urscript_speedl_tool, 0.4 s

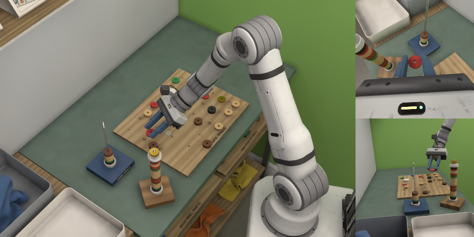R -83 1193 980, -70 65 -30, -40 0 92, 31. Base. Camera 2175, 0 76 65, 100 0 0

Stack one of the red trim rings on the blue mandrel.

speedl(in_tool([0.224, 0.067, 0.019, 0.00, 0.01, -0.01]), a=5)
rq_move(254)
set_base([0.000, 0.000, 0.000])
